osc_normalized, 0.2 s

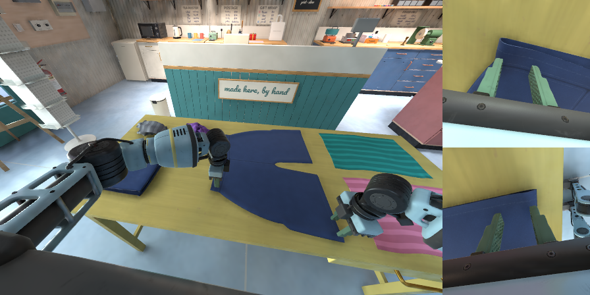R 409 -346 846, 0 0 -100, -100 -1 0, 40. L 528 79 846, 0 0 -100, 100 1 0, 41. Base. Head 9 43. Camera 171 12 1369, 72 11 -68, 15 -99 0

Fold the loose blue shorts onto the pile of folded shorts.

[-0.004, 0.002, -0.022, 0.000, 0.000, 0.000, 0.27, -0.003, 0.000, -0.023, -0.007, 0.006, -0.001, 0.26, 0.000, 0.000, 0.000, 0.000, 0.000]
